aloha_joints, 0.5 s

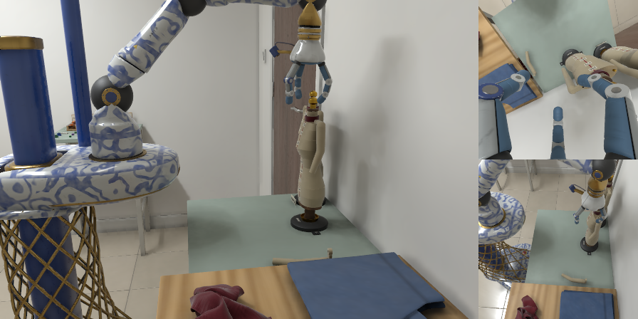R joints -7 36 -32 67 22 85 -56, 579 -92 421, -3 8 -100, 84 54 2, 80, tips 0 -58 147, 37 21 146, -37 21 147. Torso joints 591. Base. Camera 260 -1120 533, 13 96 -26, 99 -14 -2
[-0.115, 0.630, -0.565, 1.177, 0.385, 1.482, -0.984, 0.56, 0.000, -0.058, 0.147, 0.037, 0.021, 0.146, -0.037, 0.021, 0.147, 0.591, 0.000, 0.000, 0.000]

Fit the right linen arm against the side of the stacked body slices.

[-0.086, 0.627, -0.630, 1.241, 0.437, 1.458, -0.716, 0.56, 0.000, -0.058, 0.147, 0.037, 0.021, 0.146, -0.038, 0.021, 0.146, 0.591, 0.000, 0.000, 0.000]
